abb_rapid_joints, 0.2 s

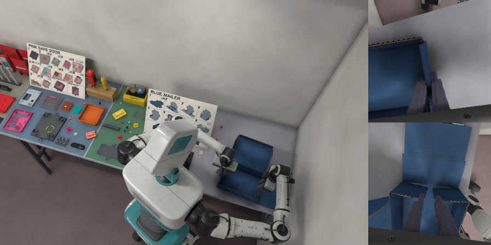R joints 71 56 -77 87 92 -84 103, 482 -301 75, -6 20 -98, -96 -28 0, 23. L joints 79 -5 -98 75 -99 80 -81, 416 -93 29, 1 0 -100, -30 95 0, 9. Torso joints 378. Base. Camera -284 -373 1696, 41 34 -84, 66 -75 2
T_ROB_R: MoveAbsJ [71.2,56.3,-76.9,87.5,91.6,-84.0,102.9], vmax, fine, tool0;
T_ROB_R: g_MoveTo 23.4;
T_ROB_L: MoveAbsJ [79.0,-4.8,-98.4,74.7,-99.1,80.0,-81.3], vmax, fine, tool0;
T_ROB_L: g_MoveTo 8.7;
Set_torso [378.2];
Set_base [0.0,0.0,0.0];

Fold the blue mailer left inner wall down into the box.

T_ROB_R: MoveAbsJ [70.4,55.8,-77.4,86.5,91.2,-83.3,102.4], vmax, fine, tool0;
T_ROB_R: g_MoveTo 25.5;
T_ROB_L: MoveAbsJ [77.7,-4.6,-99.3,73.8,-99.5,79.0,-82.4], vmax, fine, tool0;
T_ROB_L: g_MoveTo 7.2;
Set_torso [376.9];
Set_base [0.1,-0.2,0.0];
